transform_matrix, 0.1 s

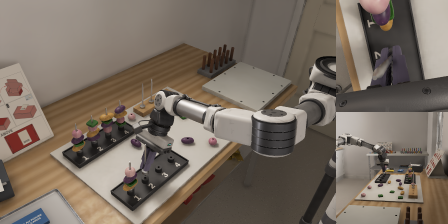R 681 307 908, 9 42 -90, 98 -21 0, 5. Base. Camera 304 924 1643, 36 -73 -58, -88 -47 5
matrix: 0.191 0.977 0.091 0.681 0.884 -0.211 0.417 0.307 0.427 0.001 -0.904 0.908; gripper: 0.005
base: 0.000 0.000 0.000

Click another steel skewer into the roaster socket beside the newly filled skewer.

matrix: 0.191 0.977 0.091 0.680 0.884 -0.211 0.418 0.309 0.428 0.001 -0.904 0.898; gripper: 0.000
